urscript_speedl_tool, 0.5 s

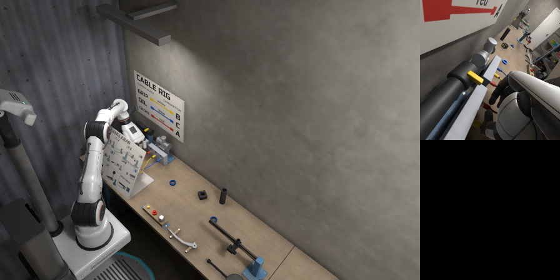R -345 1395 1403, -6 99 8, 74 10 -67, 5, tips 25 47 155, 25 86 157, 9 62 105, -14 57 94, -31 56 84. Base. Camera 1439, 5 68 74, 100 -8 0

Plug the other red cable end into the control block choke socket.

speedl(in_tool([-0.008, 0.000, 0.001, 0.00, 0.00, 0.00]), a=5)
rq_move(255)
set_thumb([-0.001, 0.014, -0.005])
set_index([0.001, -0.013, -0.004])
set_middle([0.000, -0.001, -0.007])
set_ring([0.000, 0.000, -0.006])
set_little([0.000, 0.002, -0.006])
set_base([0.000, 0.000, 0.000])
